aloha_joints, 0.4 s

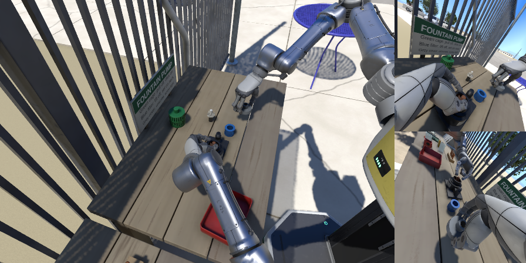R joints 89 109 -113 136 80 -25 8, 470 -403 78, 0 0 -100, 79 62 0, 50, tips 13 16 134, 26 83 135, 7 83 136, -11 46 60. L joints 61 20 -50 82 101 -50 25, 607 -185 86, -62 -59 -53, -69 72 0, 12, tips 15 -31 134, 16 -70 135, 7 -47 80, -11 -44 71. Torso joints 676. Camera 604 348 729, 7 -67 -74, -100 -9 -1
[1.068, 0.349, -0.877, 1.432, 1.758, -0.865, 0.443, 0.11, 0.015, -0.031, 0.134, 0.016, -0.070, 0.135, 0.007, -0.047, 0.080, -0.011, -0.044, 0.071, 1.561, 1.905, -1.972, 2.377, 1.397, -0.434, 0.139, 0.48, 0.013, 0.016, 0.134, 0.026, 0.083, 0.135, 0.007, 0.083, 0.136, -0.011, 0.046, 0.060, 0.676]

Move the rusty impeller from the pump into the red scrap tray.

[1.063, 0.344, -0.882, 1.432, 1.752, -0.859, 0.443, 0.09, 0.015, -0.033, 0.133, 0.017, -0.069, 0.135, 0.007, -0.047, 0.080, -0.011, -0.044, 0.071, 1.561, 1.905, -1.972, 2.377, 1.397, -0.434, 0.139, 0.34, 0.016, 0.053, 0.124, 0.024, 0.063, 0.130, 0.007, 0.067, 0.131, -0.011, 0.046, 0.060, 0.676]
